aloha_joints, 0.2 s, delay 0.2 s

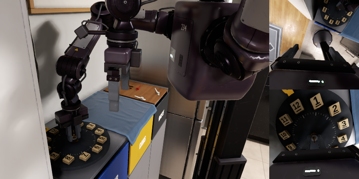R joints 96 14 -124 86 -57 8 -142, 487 -64 56, 0 0 -100, -81 -58 0, 23. L joints 148 46 -116 136 -74 40 160, 329 161 342, 0 0 -100, -28 -96 0, 110. Torso joints 870. Base. Camera 365 605 553, -14 -90 -40, -99 14 5
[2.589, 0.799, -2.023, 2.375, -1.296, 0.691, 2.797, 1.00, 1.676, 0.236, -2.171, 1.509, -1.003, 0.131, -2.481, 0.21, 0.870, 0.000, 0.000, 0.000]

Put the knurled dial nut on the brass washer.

[2.589, 0.799, -2.024, 2.375, -1.296, 0.691, 2.796, 1.00, 1.667, 0.233, -2.171, 1.502, -1.001, 0.128, -2.471, 0.13, 0.870, 0.000, 0.000, 0.000]
